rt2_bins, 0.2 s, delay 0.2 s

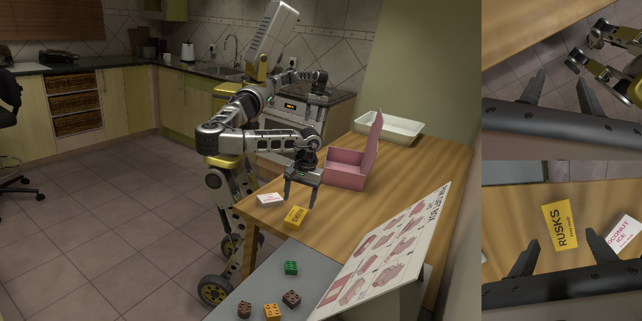R 325 -431 83, 0 0 -100, -98 20 0, 73. L 297 244 150, 0 -26 -97, -87 -48 13, 50. Base. Camera 352 -1273 611, -24 87 -44, 95 29 7

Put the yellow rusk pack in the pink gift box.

0 128 128 113 128 128 128 99 128 128 128 128 128 128 139 128 128 128
